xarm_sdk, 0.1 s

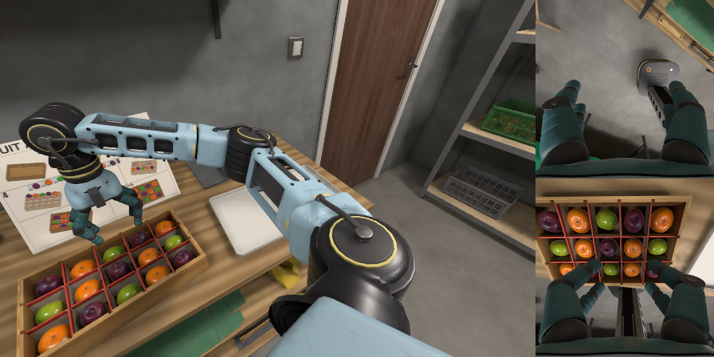R 531 -212 182, -1 0 -100, -37 -93 0, 59, tips 19 -38 131, 19 37 131, -19 38 131, -19 -38 131. L 321 385 297, 0 0 -100, 0 -100 0, 112, tips 19 66 131, 19 -66 131, -19 -66 131, -19 66 131. Base. Head -62 38. Camera 93 -76 558, 37 -70 -61, -89 -46 0
right.set_servo_cartesian([531.3, -212.4, 181.6, -179.9, 0.4, -21.8])
right.set_gripper_position(451)
right.move_thumb(18.7, -38.0, 131.3)
right.move_index(18.6, 37.5, 130.9)
right.move_middle(-18.6, 37.7, 131.3)
right.move_ring(-18.6, -37.7, 131.2)
left.set_servo_cartesian([321.0, 384.8, 296.5, 179.9, 0.1, 0.0])
left.set_gripper_position(850)
left.move_thumb(18.6, 66.1, 131.0)
left.move_index(18.6, -66.1, 131.1)
left.move_middle(-18.6, -66.1, 131.1)
left.move_ring(-18.6, 66.1, 131.0)
base.move(0.0, 0.0, 0.0)
head.move(-62.4, 37.8)

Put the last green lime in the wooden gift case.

right.set_servo_cartesian([537.4, -221.5, 190.5, -180.1, 0.1, -21.8])
right.set_gripper_position(454)
right.move_thumb(18.7, -38.2, 131.3)
right.move_index(18.6, 37.9, 130.9)
right.move_middle(-18.6, 37.6, 131.3)
right.move_ring(-18.6, -38.1, 131.2)
head.move(-62.2, 37.8)
